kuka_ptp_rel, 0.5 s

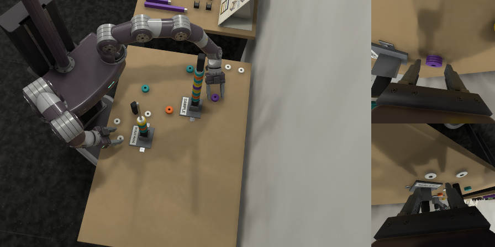R joints 9 27 53 120 -61 -52 -25, 290 -70 57, 26 66 -71, -93 37 0, 60. L joints 44 68 12 67 -117 -52 43, 522 420 29, 51 -49 -71, 69 73 -1, 60. Torso joints 624. Base. Camera 845 -329 1568, -21 32 -93, 78 63 4

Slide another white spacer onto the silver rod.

L: PTP_REL {A1 -0.19, A2 1.20, A3 -0.02, A4 -0.91, A5 0.27, A6 0.17, A7 -0.21}
